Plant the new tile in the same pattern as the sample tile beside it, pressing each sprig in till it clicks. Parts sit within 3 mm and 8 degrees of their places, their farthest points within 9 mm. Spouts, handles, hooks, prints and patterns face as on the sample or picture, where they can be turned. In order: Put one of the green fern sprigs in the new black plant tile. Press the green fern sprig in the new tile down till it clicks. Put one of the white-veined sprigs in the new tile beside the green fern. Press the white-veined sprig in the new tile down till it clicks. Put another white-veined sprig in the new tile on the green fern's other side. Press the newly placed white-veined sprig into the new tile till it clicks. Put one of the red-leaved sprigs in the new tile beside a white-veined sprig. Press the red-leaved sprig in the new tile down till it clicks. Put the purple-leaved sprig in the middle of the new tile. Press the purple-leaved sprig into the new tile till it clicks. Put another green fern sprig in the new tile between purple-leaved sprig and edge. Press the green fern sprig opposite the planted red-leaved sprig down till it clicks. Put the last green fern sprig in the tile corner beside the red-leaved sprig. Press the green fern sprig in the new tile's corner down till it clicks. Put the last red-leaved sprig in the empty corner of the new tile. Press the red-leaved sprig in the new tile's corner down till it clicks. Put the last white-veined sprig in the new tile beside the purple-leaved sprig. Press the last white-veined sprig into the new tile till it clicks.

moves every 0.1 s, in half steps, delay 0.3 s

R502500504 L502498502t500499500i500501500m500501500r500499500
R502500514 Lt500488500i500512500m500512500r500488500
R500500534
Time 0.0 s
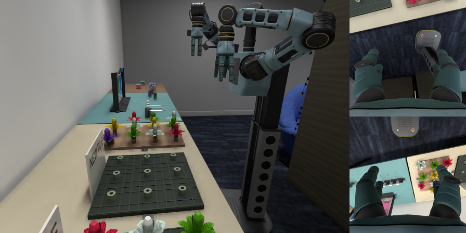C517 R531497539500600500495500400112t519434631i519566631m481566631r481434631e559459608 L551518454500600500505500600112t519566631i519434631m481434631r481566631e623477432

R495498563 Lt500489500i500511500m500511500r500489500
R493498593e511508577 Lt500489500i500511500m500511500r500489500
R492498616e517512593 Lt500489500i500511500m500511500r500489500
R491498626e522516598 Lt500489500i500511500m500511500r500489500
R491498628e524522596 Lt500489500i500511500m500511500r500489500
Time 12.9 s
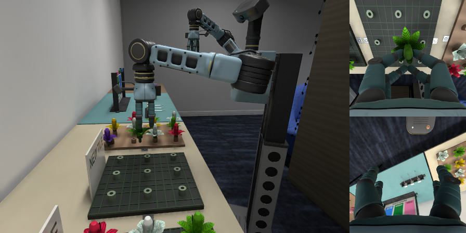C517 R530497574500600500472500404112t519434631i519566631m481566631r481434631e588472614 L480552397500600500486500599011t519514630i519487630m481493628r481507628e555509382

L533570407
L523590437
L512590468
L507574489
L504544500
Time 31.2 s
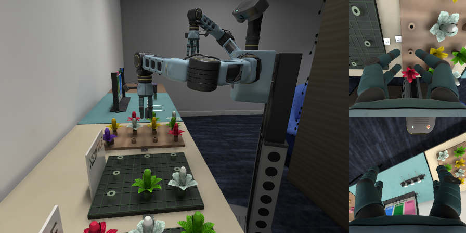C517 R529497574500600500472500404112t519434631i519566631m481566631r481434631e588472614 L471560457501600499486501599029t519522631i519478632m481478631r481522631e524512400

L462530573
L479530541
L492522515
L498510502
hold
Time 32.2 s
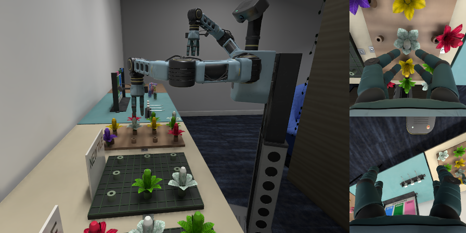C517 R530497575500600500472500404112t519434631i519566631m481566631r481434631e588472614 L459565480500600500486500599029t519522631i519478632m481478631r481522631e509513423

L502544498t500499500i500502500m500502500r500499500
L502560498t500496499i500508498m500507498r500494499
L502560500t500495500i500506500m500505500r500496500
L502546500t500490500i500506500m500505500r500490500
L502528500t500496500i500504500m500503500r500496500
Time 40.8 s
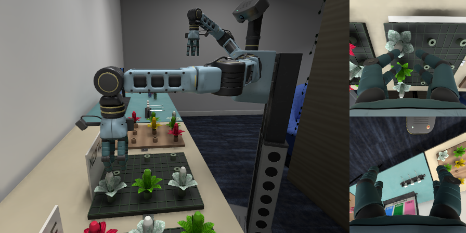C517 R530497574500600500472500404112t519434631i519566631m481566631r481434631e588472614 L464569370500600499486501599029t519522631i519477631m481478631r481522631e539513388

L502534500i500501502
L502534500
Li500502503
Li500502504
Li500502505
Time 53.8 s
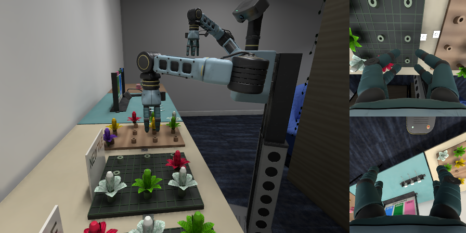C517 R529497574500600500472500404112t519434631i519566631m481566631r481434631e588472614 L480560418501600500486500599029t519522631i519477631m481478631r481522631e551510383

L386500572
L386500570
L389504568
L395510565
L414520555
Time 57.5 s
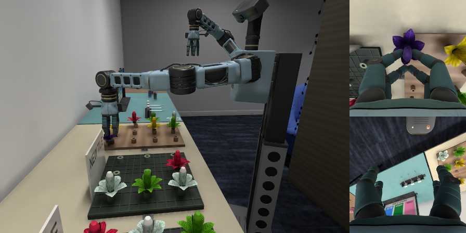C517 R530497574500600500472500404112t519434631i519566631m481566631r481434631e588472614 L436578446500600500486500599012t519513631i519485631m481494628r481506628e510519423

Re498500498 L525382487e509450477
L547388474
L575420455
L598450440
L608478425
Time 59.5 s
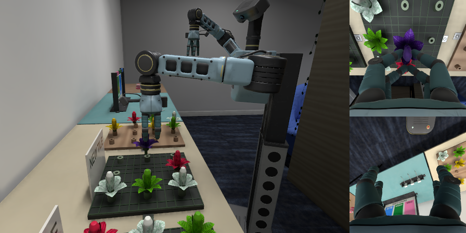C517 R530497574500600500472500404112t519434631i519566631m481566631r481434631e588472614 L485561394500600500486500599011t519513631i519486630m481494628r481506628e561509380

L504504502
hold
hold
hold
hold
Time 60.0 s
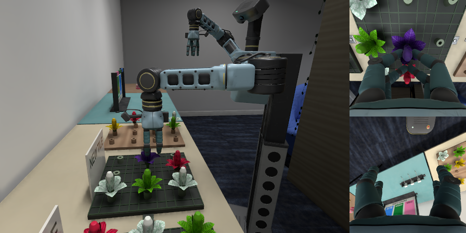C517 R529497574500600500472500404112t519434631i519566631m481566631r481434631e588472614 L486571392500600500486500599012t519513631i519485631m481494628r481506628e562510380

hold
L502498504
L500498504
hold
hold
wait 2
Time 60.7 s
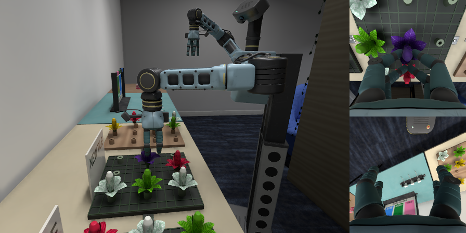C517 R530497574500600500472500404112t519434631i519566631m481566631r481434631e588472614 L486571393500600500486500599013t519514631i519485631m481494628r481506628e562510380

L502504500
L502512500
L502522500
L502526500
L502526500
L502520502t500493498i500511497m500503499r500497499
L502514502t500498499i500504499m500501500r500499500
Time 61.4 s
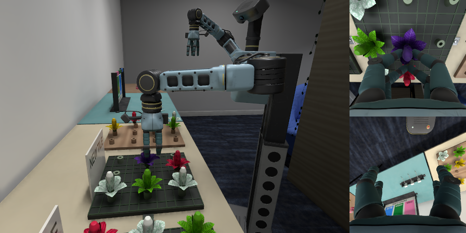C517 R530497574500600500472500404112t519434631i519566631m481566631r481434631e588472614 L486572393500600500486500599013t519514631i519485631m481494628r481506628e561510380

Lt500501500i500499500m500499500r500501500
Lt500503500i500497500m500497500r500503500
L504496502t500505500i500495500m500495500r500505500
L504490500t500508500i500492500m500489502r500511502
L504480500i500495499m500489502r500511502
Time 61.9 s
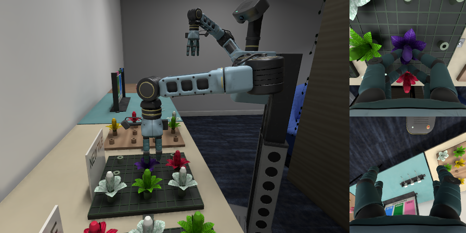C517 R530497574500600500472500404112t519434631i519566631m481566631r481434631e588472614 L485577392500600500486500599015t518515631i519483631m481493628r481507628e560510380

L502462502t500503500i500498500m500490502r500509502
L503446508r500506502
L502446516i500501500m500496501r500504501
L499458526
L498478531
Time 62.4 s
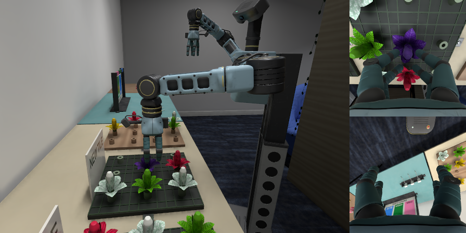C517 R529497574500600500472500404112t519434631i519566631m481566631r481434631e588472614 L486574392500600500486500599030t518523631i519477631m481482630r481518630e561510380

L497494529
L498508520
L501516510
L502520504
L502522502
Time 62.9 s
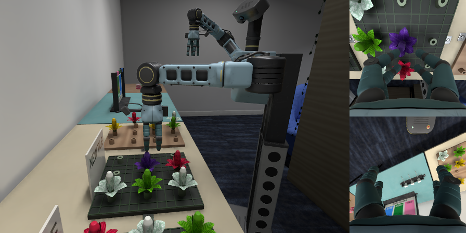C517 R529497574500600500472500404112t519434631i519566631m481566631r481434631e588472614 L485567397500600500486500599030t518523631i519477631m481478631r481522631e560510380

L502522502
L502526502
L502528502
L502530502i500500502
Li500501503
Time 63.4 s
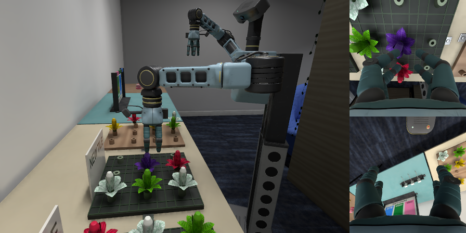C517 R530497575500600500472500404112t519434631i519566631m481566631r481434631e588472614 L485569398499600499485501599029t518523631i519477630m481478631r481522631e559509380

Li500501504
hold
Li500501505
hold
Li500502505
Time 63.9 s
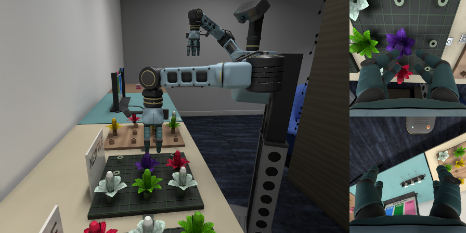C517 R530497575500600500472500404112t519434631i519566631m481566631r481434631e587472614 L485570398497600497485503599030t518523631i519477629m481478631r481522631e559509380

L502518500
L502498500
L499472512
L498446534
L498434569i500502500
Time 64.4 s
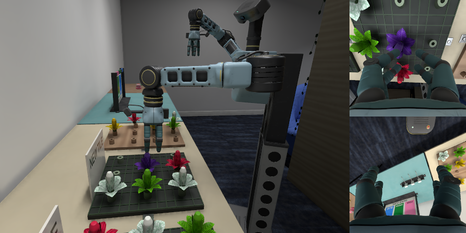C517 R530497575500600500472500404112t519434631i519566631m481566631r481434631e587472614 L485569398497600496485503599030t518523631i519477632m481478631r481522631e560509380

L500444603i500500498
L497468625i500499497
L494486636
L490496636
L492500636e421504534
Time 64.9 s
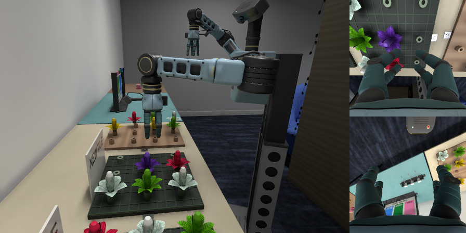C517 R530497574500600500472500404112t519434631i519566631m481566631r481434631e588472614 L484560409499600499486501599028t518523631i519479633m481478631r481522631e557510381

Re500494502 L492500636e416500540
L494500638e415500546
L494498638e412502555
L494498638e409502565
L494498638e412502575
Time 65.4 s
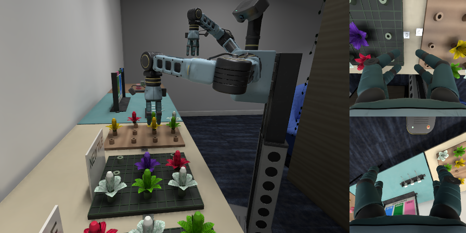C517 R529497574500600501472501404112t519434631i519566631m481566631r481434631e588472614 L482560438500600500486500599029t518523631i519478631m481478631r481522631e541511387

L494500636e415502583
L494500636e420502590
L494500636e425500598
L494500638
L492500638
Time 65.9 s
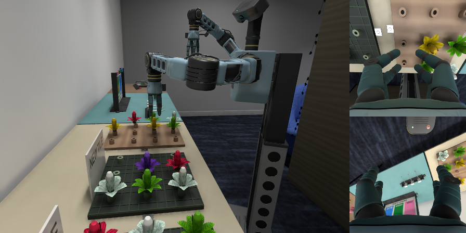C517 R529497575500600500472500404112t519434631i519566631m481566631r481434631e588472614 L480559466500600499486501599029t518523631i519477631m481478631r481522631e523511400

L492504634
L493510628
L497520605
L499530573
L499532538
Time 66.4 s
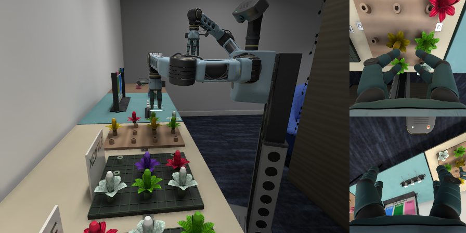C517 R530497575500600500472500404112t519434631i519566631m481566631r481434631e588472614 L478560494501600499486501599029t518523631i519477631m481478631r481522631e509511422

L500522514
hold
hold
hold
hold
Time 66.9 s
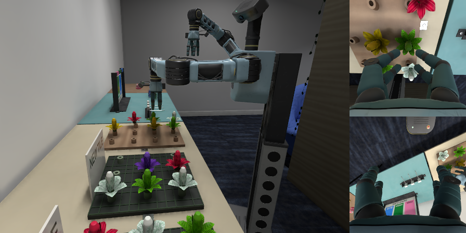C517 R530497575500600500472500404112t519434631i519566631m481566631r481434631e588472614 L478565507500600500486500599029t518523631i519477631m481478631r481522631e506513435

hold
hold
L502500496
hold
hold
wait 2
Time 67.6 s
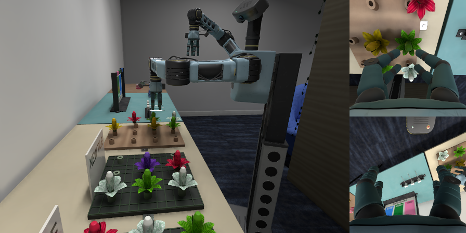C517 R530497575500600500472500404112t519434631i519566631m481566631r481434631e588472614 L478565507500600500486500599029t518523631i519477631m481478631r481522631e506514435

L506504501
L508512503
L509528505
L506540503t500499500i500501500
L504552502t500496499i500506499m500505499r500494499
L504554500t500495500i500505500m500504500r500495500
L504544498i500503500
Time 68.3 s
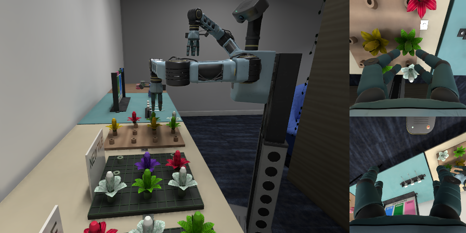C517 R530497575500600500472500404112t519434631i519566631m481566631r481434631e588472614 L478567507500600500486500599029t518523631i519477631m481478631r481522631e506514435

L502526498t500496499i500505499m500505499r500495499
L502512498t500496500i500504500m500503500r500496500
Lt500496500i500504500m500504500r500496500
Lt500501501i500499501m500503501r500497501
Lt500502500m500503500r500496500
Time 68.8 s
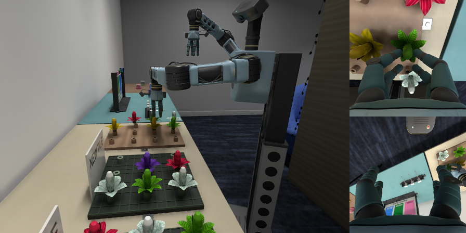C517 R530497575500600500472500404112t519434631i519566631m481566631r481434631e588472614 L479577507500600500486500599019t518517631i519482631m481482631r481517631e506518436

Lt500499500i500501500m500499500r500499500
Lt500494498i500507498m500504498r500496498
L502498500t500491497i500512495m500509496r500492496
Lt500491496i500514494m500512495r500489495
L502484500t500492497m500508497
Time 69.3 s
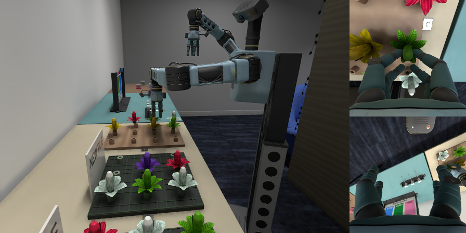C517 R530497575500600500472500404112t519434631i519566631m481566631r481434631e588472614 L479577507500600500486500599018t518517631i519483631m481486631r481512631e506519436

L502460500i500513495r500495498
L502428498
L501396494
L499382472
L495386440
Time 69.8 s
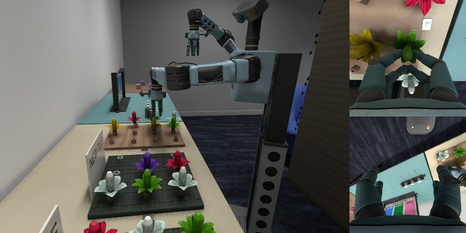C517 R530497575500600500472500404112t519434631i519566631m481566631r481434631e588472614 L479575507500600500486500599013t519514630i519485631m481493628r481506628e506518436

L491414406
L485446379
L484474363
L481490355
L481498355
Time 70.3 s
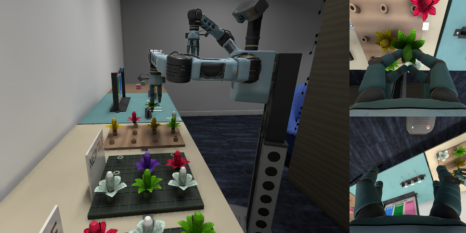C517 R530497575500600500472500404112t519434631i519566631m481566631r481434631e588472614 L478554500500600500486500599012t519514630i519486630m481493628r481506628e507510429

L483500355e556496413
L483500355
L483498355
L483498355
L483498357
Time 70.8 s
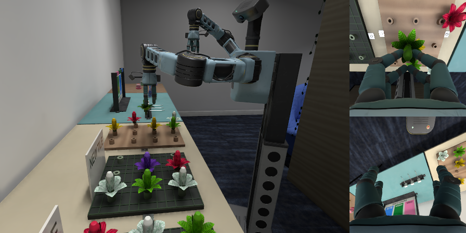C517 R530497574500600500472500404112t519434631i519566631m481566631r481434631e588472614 L473551471500600501486499599012t519514630i519486630m481493628r481506628e516509409

L483500357
L483498357
L483498357
L483498359
L483500359
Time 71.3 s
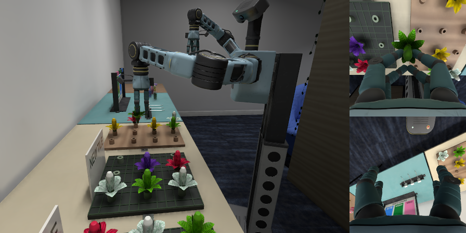C517 R530497574500600500472500404112t519434631i519566631m481566631r481434631e588472614 L469551442500600501486499599011t519514630i519486630m481493628r481506628e529509395

L483500359
L483510361
L484526365
L486552385
L490582417
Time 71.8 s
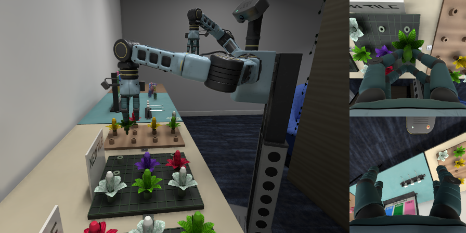C517 R530497574500600500472500404112t519434631i519566631m481566631r481434631e588472614 L465551412500600501486499599011t519514630i519486630m481493628r481506628e537510389

L494594450
L499586476
L501560494
L502532502
hold
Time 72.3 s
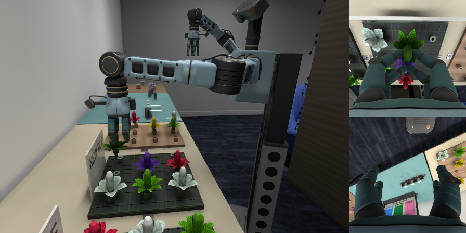C517 R529497574500600500472500404112t519434631i519566631m481566631r481434631e588472614 L462563390500600501486499599011t519514630i519486630m481493628r481506628e538512389

hold
hold
hold
hold
hold
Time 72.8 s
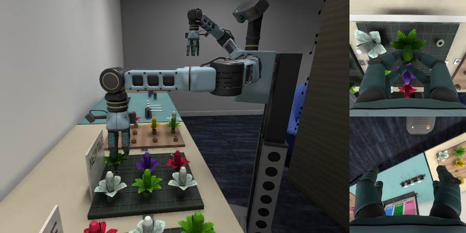C517 R530497574500600500472500404112t519434631i519566631m481566631r481434631e588472614 L461571389500600500486500599013t519514630i519485631m481493628r481506628e538513389

L504496503
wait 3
L502504502
L502512500
L504522500
L504528500
L502526502
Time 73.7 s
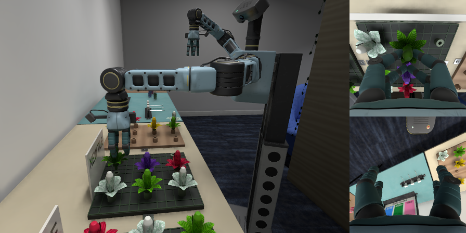C517 R529497574500600500472500404112t519434631i519566631m481566631r481434631e588472614 L461571389500600500486500599013t519514630i519485631m481493628r481506628e538513388

L502520502t500494498i500510497m500503499r500497499
L502512502t500498500i500503499m500501500r500499500
L502506502t500501500i500499500m500499500r500501500
Lt500503500i500497500m500497500r500503500
L502496502t500505500i500495500m500495500r500505500
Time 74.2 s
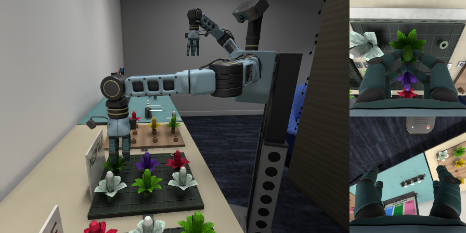C517 R529497574500600500472500404112t519434631i519566631m481566631r481434631e588472614 L461576389500600500486500599013t519514630i519485631m481493628r481506628e538514389

L502488502t500508500i500493500m500490502r500511502
L502478502t500505500i500495500m500489502r500512502
L502460504i500498500m500491502r500510502
L503446508m500494501
L502446516r500504501
